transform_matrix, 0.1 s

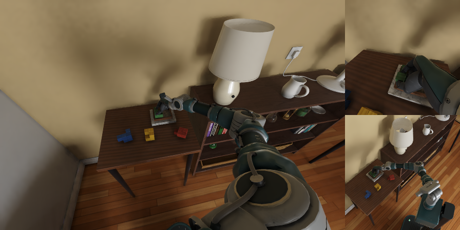R 672 -309 84, 24 56 -79, 91 -41 -2, 11, tips 15 28 124, 16 63 125, 7 45 62, -10 43 56, -22 41 51. Base. Head -34 47. Camera 119 -50 700, 56 -38 -73, -56 -83 0
matrix: 0.336 0.911 0.241 0.672 0.719 -0.413 0.559 -0.309 0.608 -0.015 -0.793 0.084; gripper: 0.011; thumb: 0.015 0.028 0.124; index: 0.016 0.063 0.125; middle: 0.007 0.045 0.062; ring: -0.010 0.043 0.056; little: -0.022 0.041 0.051
base: 0.000 0.000 0.000
head: -0.600 0.819

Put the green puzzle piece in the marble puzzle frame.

matrix: 0.336 0.910 0.242 0.672 0.719 -0.414 0.559 -0.310 0.608 -0.014 -0.793 0.078; gripper: 0.000; thumb: 0.016 0.041 0.121; index: 0.017 0.050 0.121; ring: -0.010 0.042 0.056; little: -0.021 0.041 0.051
